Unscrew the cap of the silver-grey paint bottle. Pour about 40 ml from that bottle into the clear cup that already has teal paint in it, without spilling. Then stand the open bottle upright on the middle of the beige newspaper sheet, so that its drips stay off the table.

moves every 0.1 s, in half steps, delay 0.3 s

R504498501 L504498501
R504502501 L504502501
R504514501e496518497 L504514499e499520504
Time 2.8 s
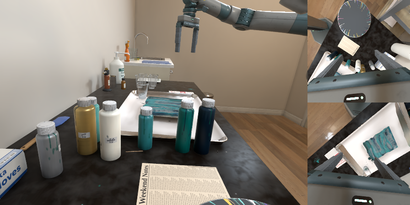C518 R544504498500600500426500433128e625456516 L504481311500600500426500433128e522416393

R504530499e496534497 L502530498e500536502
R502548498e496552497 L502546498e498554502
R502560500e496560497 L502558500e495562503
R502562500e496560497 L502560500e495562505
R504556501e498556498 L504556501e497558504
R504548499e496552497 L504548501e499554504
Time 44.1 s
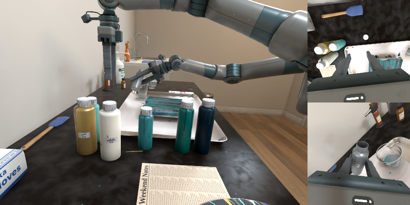C518 R472551500412547505541569559045e616530500 L460530415500600500500500600063e544455432

hold
hold
hold
hold
R505496497504498501500 L505492505500502500500
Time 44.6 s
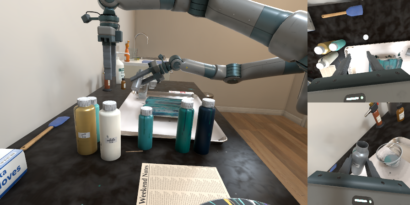C518 R472551500412547505541569559045e616530500 L460530415500600500500500600063e544455432

R503494494508496499500 L508488513500506500500
R504494490516494501500 L514478528500514500500
R504494488520490499500 L518470541500520500500
R505494483529486498500 L522458556500526500500
R505494479533484499500 L526450567500530500500
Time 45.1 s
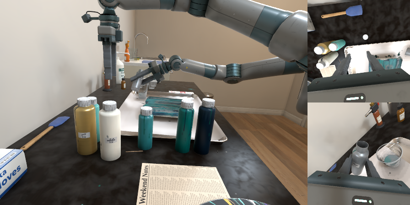C518 R472550500412547505540567562045e616529500 L461529416501600500502500600063e545454432

R504492474537482498500e493478503 L530446578502536500500
R504492474539482498500e495474505 L534444582502538500500
R504490474539482498500e493476503 L535444588502540500500
R506494475539480498500 L535444588500538500500
R504494472539480496500 L536450593500538500500
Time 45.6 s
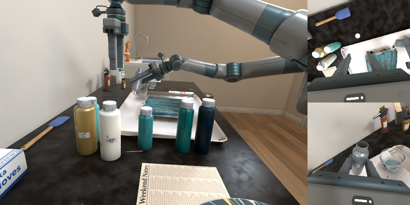C518 R472550495412547507533551580045e616526501 L465520430501600500523500597063e552450435

R504492474539480496500 L536454593500538500500
R503492470539482496500 L537466597502536500500
R505490466539482498500 L537480597502534500500
R505488454537484498500 L538506595502528500500
R505488444531488497500 L535530588500522500500
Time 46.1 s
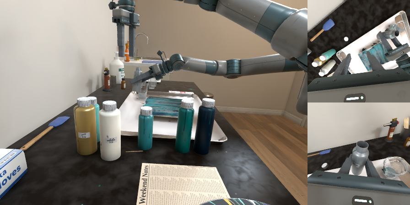C518 R472549490412547508521524595045e615522502 L473509450501600500551500586063e558448438

R503486430521496497500 L528552569500516500500
R504484426 L517564543
R504486436504504501500 L509564520502504500500
R505488454500504500500 L505554507e500524510
R504492476 L504542501
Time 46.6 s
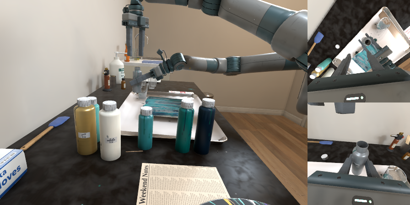C518 R472547479412547511513500599045e611519498 L479514468500600499565500576063e561454443

L504532499
R503496496 L504526501
L504522501
L502514498
L502506498
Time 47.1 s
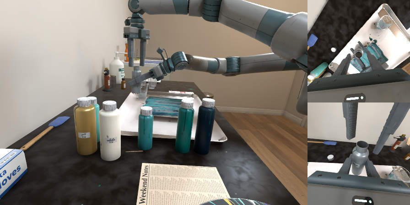C518 R472545471413547513515500599045e609520495 L480525470500600500566499575063e562457445

hold
hold
hold
hold
L504496499500500500493
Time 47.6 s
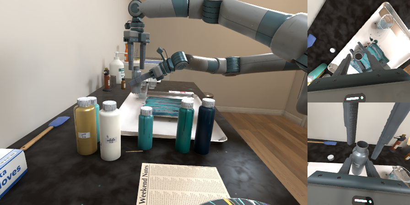C518 R472545471413547513515500599045e609520495 L480528470500600500566499575063e562458446

hold
L504496499500500500493
hold
L502498500500500502493
hold
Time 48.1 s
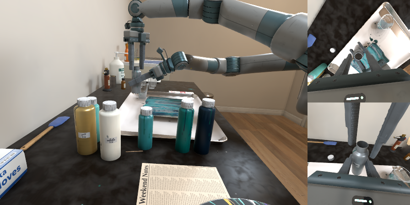C518 R472545471413547513515500599045e609520495 L480527470501600500566499575049e562458446

L502498498500500500493
L504498499500500500500
L504498499500500500493
hold
L504496501500500500493
